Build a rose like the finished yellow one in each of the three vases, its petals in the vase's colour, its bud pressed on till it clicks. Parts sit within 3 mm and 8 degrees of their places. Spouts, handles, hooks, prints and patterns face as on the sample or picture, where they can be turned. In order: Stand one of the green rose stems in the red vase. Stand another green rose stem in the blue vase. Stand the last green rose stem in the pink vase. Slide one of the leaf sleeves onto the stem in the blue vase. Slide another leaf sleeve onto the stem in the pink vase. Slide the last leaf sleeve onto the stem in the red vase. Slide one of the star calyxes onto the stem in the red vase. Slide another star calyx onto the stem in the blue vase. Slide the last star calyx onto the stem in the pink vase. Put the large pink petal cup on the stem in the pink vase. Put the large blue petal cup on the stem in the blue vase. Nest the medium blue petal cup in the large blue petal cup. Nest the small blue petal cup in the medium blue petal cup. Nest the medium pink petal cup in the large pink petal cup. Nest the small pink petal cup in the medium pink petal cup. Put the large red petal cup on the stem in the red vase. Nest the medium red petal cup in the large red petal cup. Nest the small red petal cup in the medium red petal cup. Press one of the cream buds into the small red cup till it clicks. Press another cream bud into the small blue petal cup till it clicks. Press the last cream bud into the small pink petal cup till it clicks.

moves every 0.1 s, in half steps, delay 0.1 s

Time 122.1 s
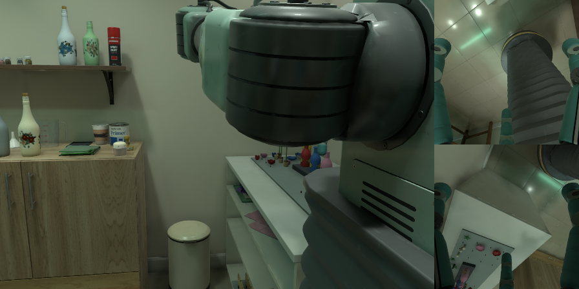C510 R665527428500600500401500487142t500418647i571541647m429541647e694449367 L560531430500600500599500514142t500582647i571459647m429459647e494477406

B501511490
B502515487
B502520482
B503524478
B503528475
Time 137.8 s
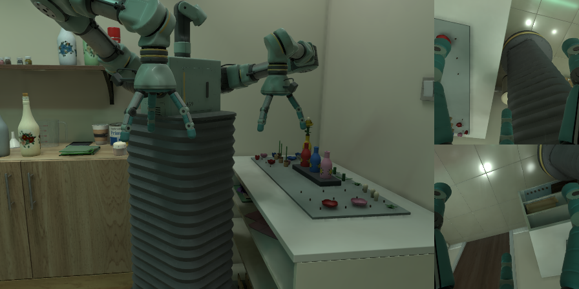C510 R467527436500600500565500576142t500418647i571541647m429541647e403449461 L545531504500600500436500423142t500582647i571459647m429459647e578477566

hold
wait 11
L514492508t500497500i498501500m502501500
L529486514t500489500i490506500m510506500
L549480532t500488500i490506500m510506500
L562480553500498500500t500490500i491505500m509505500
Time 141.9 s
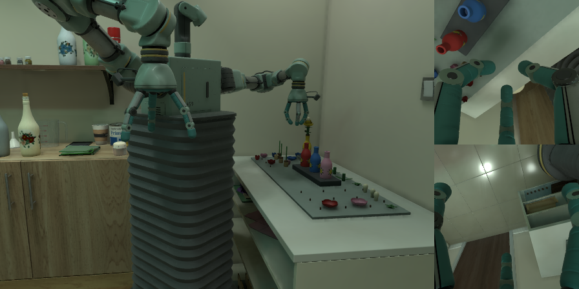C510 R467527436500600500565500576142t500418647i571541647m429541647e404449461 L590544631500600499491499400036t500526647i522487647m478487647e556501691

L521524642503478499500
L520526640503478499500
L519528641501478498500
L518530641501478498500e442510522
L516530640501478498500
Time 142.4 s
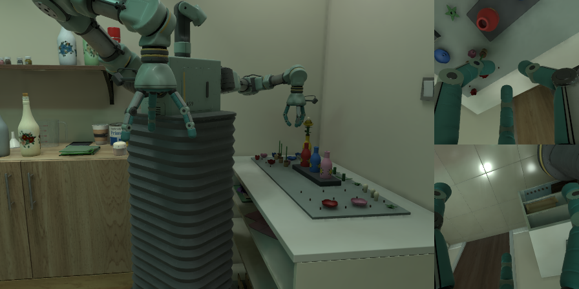C510 R467527436500600500565500576142t500418647i571541647m429541647e404449461 L595550659499600499506500400036t500526647i523487647m477487647e539504700

L514530639500480500500
L513532640502480501500
L510534641502480501500e476504507
L509536640503478499500e486508504
L503540637501480498500e490518501
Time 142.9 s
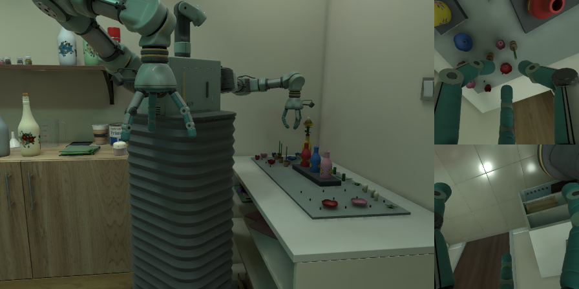C510 R467527436500600500565500576142t500418647i571541647m429541647e404449461 L598556687499600499520499402036t500526647i523487647m477487647e530505703

L499542637501482498500
L491548635501486498500
L484554631501488498500
L470560616
L459562598e488528500
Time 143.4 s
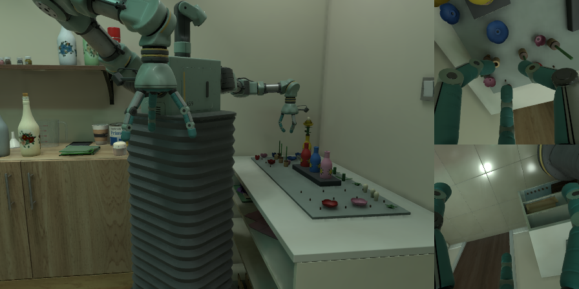C510 R467527436500600500565500576142t500418647i571541647m429541647e404449461 L598566715499600499532499405036t500526647i523487647m477487647e529508703

L453556568503498499500e480534503
L455546539
L470526517
hold
L493502501500500500500
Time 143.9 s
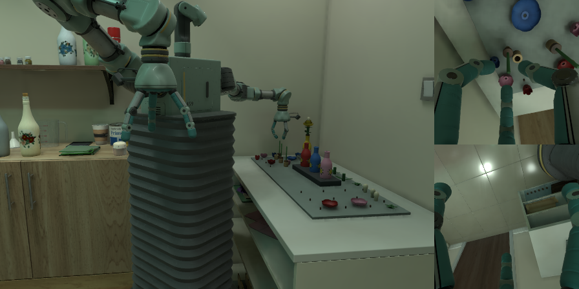C510 R467527436499600500565500576142t500418647i571541647m429541647e404449461 L591577728500600500534500406036t500526647i523487647m477487647e526513703

hold
hold
hold
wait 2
L496492500
hold
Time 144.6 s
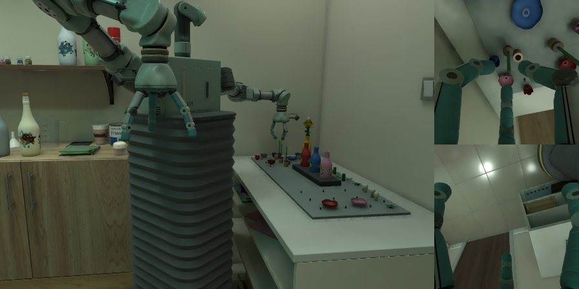C510 R467527436499600500565500576142t500418647i571541647m429541647e404449461 L590578729500600500534500406036t500526647i523487647m477487647e525513703

hold
hold
hold
L495510497
L494528494
L494552494
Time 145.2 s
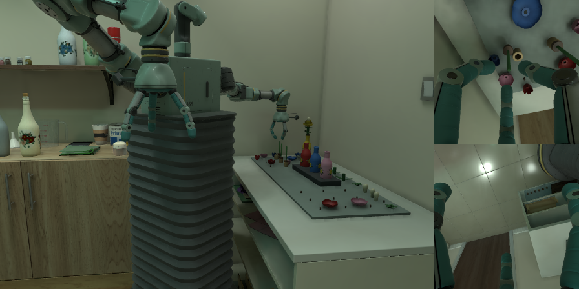C510 R467527436499600500565500576142t500418647i571541647m429541647e404449461 L590577728500600500534500406036t500526647i523487647m477487647e525513703

L496570495
L497582498e508550486
L498584499e512554484
L497574501
L498560499
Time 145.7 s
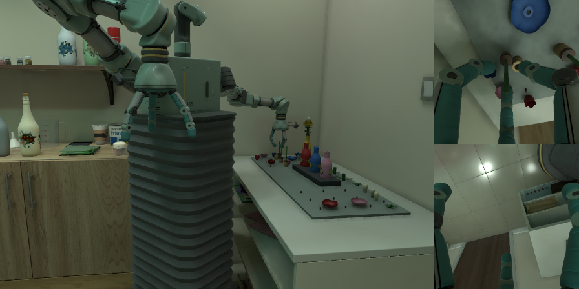C510 R467527436499600500565500576142t500418647i571541647m429541647e404449461 L589591728500600500534500406036t500526647i523487647m477487647e526521701

L498544499
L498530499
L497518501
hold
hold
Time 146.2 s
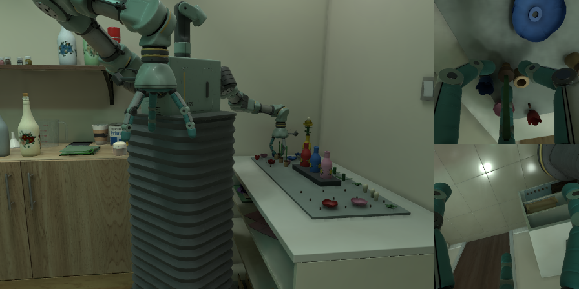C510 R467527436499600500565500576142t500418647i571541647m429541647e404449461 L589601728500600500534500406036t500526647i523487647m477487647e527526699

hold
L498496499
hold
Lt500494500i495503500m505503500
hold
Lt500494500i495503500m505503500
Lt500494500i495503500m505503500
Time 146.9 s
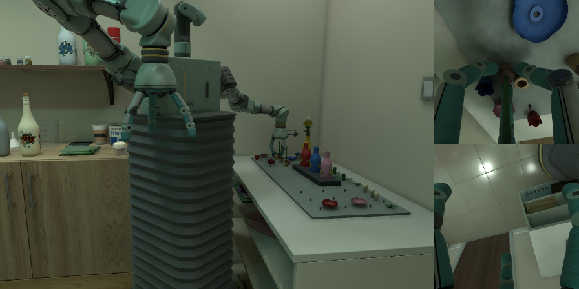C510 R467527436499600500565500576142t500418647i571541647m429541647e404449461 L589601728500600500534500406027t500521647i519489647m481489647e527526699

Lt500494500i495503500m505503500
Lt500494500i495503500m505503500
Lt500497498i496502498m504502498
Lt500492496i489506494m510506494
Lt500488493i484509490m516509490
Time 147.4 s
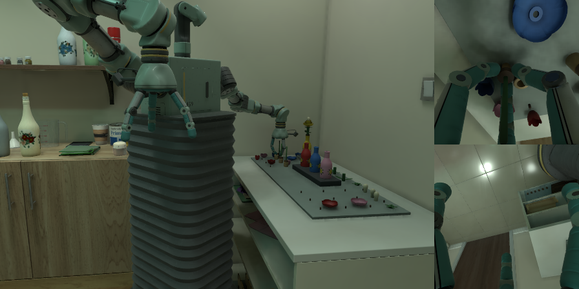C510 R467527436499600500565500576142t500418647i571541647m429541647e404449461 L589601728500600500534500406019t500516647i516491648m485491648e527526699

Lt500486493i482510490m517510490
Li483510490
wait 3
L498488499
L498474499
L498450499
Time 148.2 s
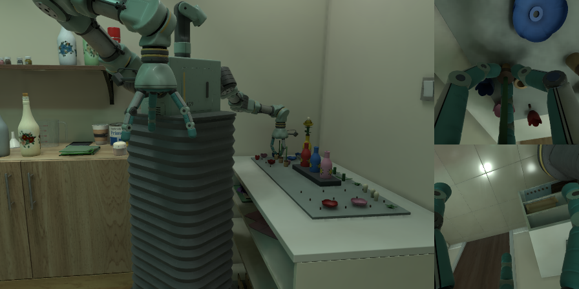C510 R467527436499600500565500576142t500418647i571541647m429541647e404449461 L589601728500600500534500406017t500515646i515491647m485492647e527526699

L498426499e488462514
L500402491e486452517
L506384478e481442517
L511378456e484440516
L519380433e493444512
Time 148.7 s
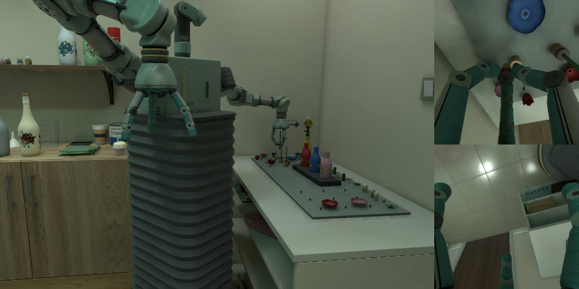C510 R467527436499600500565500576142t500418647i571541647m429541647e404449461 L590585726500600500534500406017t500515646i515491647m485492647e525519702

L525392411
L531408396
L533424383
L536438374e533480494
L538448370e545488489
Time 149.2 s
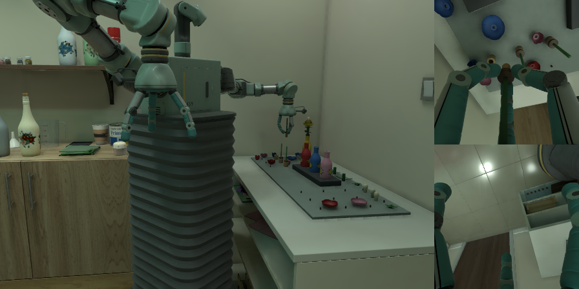C510 R467527436499600500565500576142t500418647i571541647m429541647e404449461 L596565707500600500534500406017t500515646i515491647m485492647e525509704

L539456368m517508491e557492484
L540460367e565496479
L539466364
L538470366
L538476370
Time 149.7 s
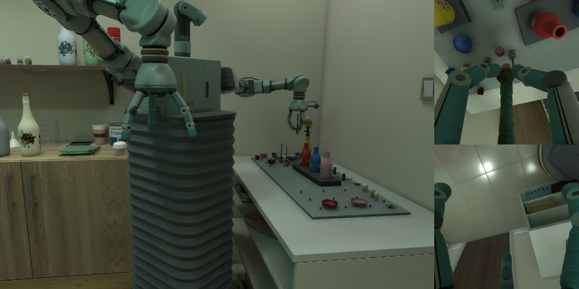C510 R467527436499600500565500576142t500418647i571541647m429541647e404449461 L604557680500600500534500406017t500515646i515492647m486491647e536507700

L533488388
L523500414
L514508446
hold
L500502491
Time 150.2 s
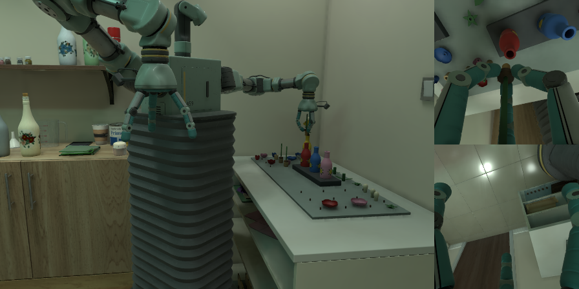C510 R467527436499600500565500576142t500418647i571541647m429541647e404449461 L610556661499600500534500406017t500515646i515492647m486491647e548505695

hold
hold
hold
L499510497501500498500e501512498
L500524496502500497500
L500536496
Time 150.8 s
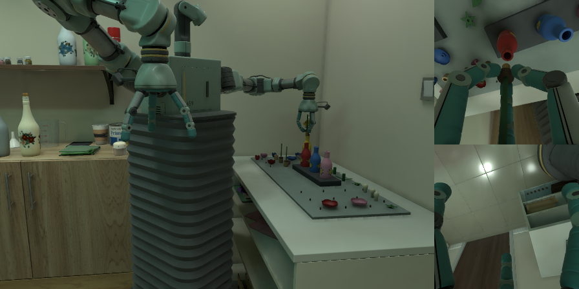C510 R467527436499600500565500576142t500418647i571541647m429541647e404449461 L611557660500600500534500406017t500515646i515492647m486491647e549505694

L499540497502500497500
L498536499
L498530499
L498528499
L498530499
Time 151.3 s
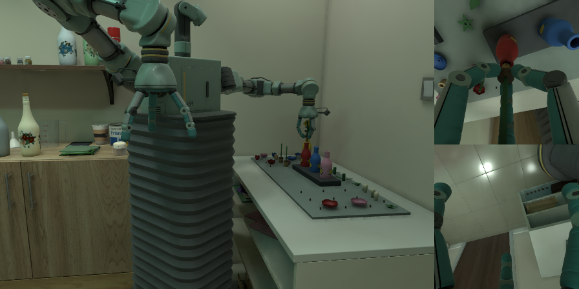C510 R467527436499600500565500576142t500418647i571541647m429541647e404449461 L611565660502600501534500406017t500515646i515492647m486491647e549507694

L498530499
L497528501
L497518501
hold
hold
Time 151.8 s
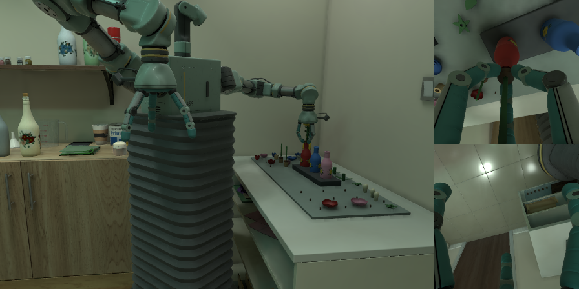C510 R467527436499600500565500576142t500418647i571541647m429541647e404449461 L611571660502600501534501406017t500515646i515492647m486491647e549508694

hold
hold
Lt500494497i491505495m508505496
Lt500500499i499500500m501500500
Lt500502500i501499500m499499500
Lt500502500i502499500m498499500
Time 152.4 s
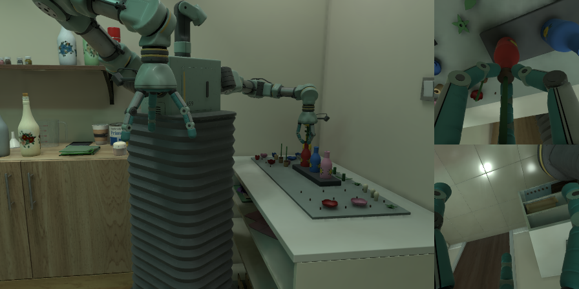C510 R467527436499600500565500576142t500418647i571541647m429541647e404449461 L611571660502600501534500406018t500516647i516491647m485491647e549508694

Lt500503500i503498500m497498500
Lt500507500i506497500m494496500
Li505497500m495497500
hold
Li501499500
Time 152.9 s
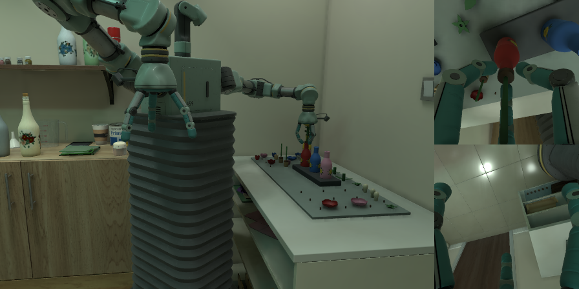C510 R467527436499600500565500576142t500418647i571541647m429541647e404449461 L611571660502600501534500406032t500523647i521488647m480488647e549508694

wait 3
L497490501
L497474501
L497450501e503496499
L497426501e505490498
L498402499e508484498
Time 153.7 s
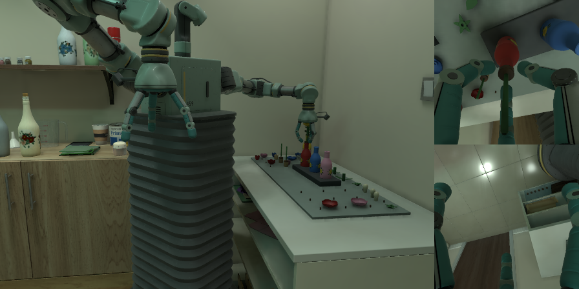C510 R467527436499600500565500576142t500418647i571541647m429541647e404449461 L611568660502600501534500406034t500525647i522487647m478487647e549507694

L498380499499500502500e515474494
L498366499e521466491
L497362501498500503500e524456490
L497382501498500503500e522456489
L498414499e518464492
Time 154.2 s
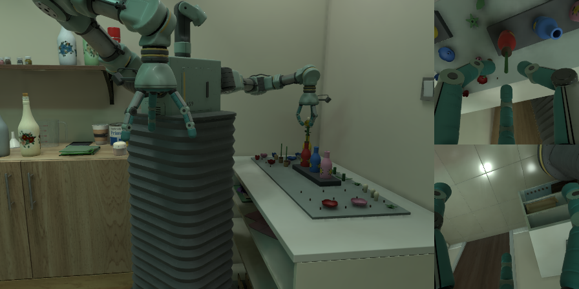C510 R467527436499600500565500576142t500418647i571541647m429541647e404449461 L611546660501600500534500406034t500525647i522487647m478487647e551503694

L498448499e513476493
hold
hold
hold
hold
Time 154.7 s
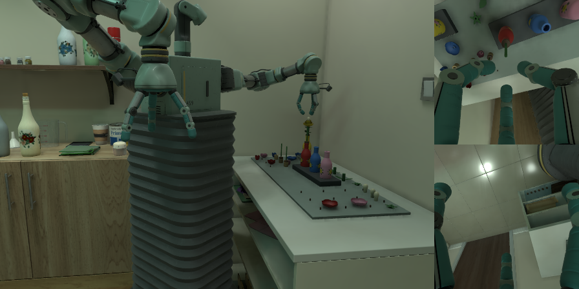C510 R467527436499600500565500576142t500418647i571541647m429541647e404448461 L611535660500600500534500406034t500525647i522487647m478487647e553498693

hold
Re502500501 Le500488500
Re502500501 Le497480501
Le495476502
Le495474502
Le495474502
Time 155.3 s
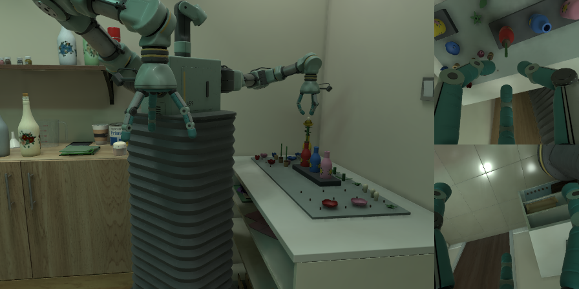C510 R467527436500600500565500576142t500418647i571541647m429541647e404449461 L611535660500600500534500406034t500525647i522487647m478487647e552495693

Le498472499
Le496470500
Le496470500
hold
hold
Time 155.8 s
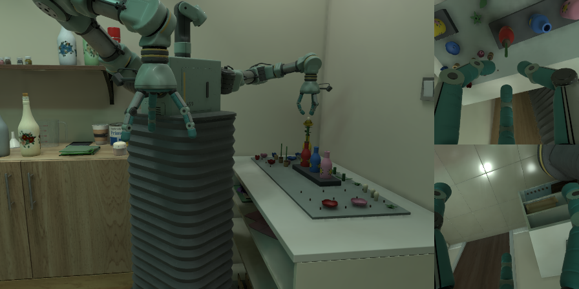C510 R467527436499600500565500576142t500418647i571541647m429541647e404449461 L611535660500600500534500406034t500525647i522487647m478487647e551490693

hold
hold
L496496503
L491494511t500501500m499500500
L485494523
L475506541t500501500
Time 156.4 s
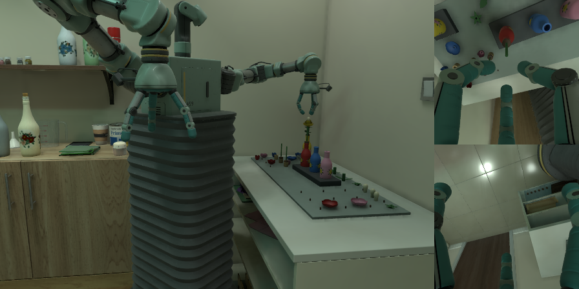C510 R467527436499600500565500576142t500418647i571541647m429541647e404449461 L611534660500600500534500406035t500525647i522487647m478487647e550488694

L466522557
L457542572
L450558585
L446570592
L445574595e427512528
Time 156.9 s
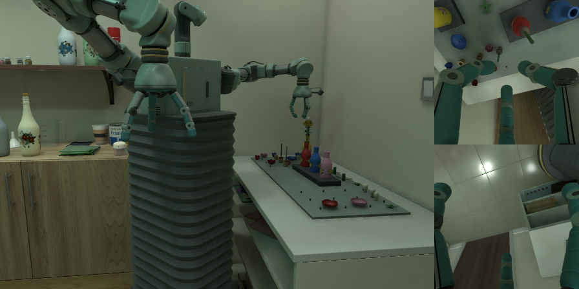C510 R467527436500600500565500576142t500418647i571541647m429541647e404449461 L604541673500600500534500406036t500526647i522487647m477487647e540487699

L446578593e431522525
L446582593e435524521
L447586590e442528518
L449590586e448532515
L455592576e462536511
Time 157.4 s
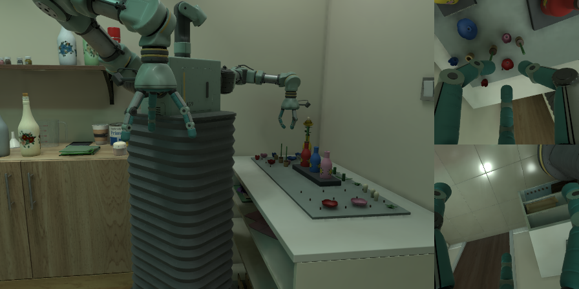C510 R467527436500600500565500576142t500418647i571541647m429541647e404449461 L593558692500600500534500406036t500526647i522487647m477487647e526491704

L462590564e470538508
L474578543e484534505
L484560525e492526502
L491536511e501518498
hold
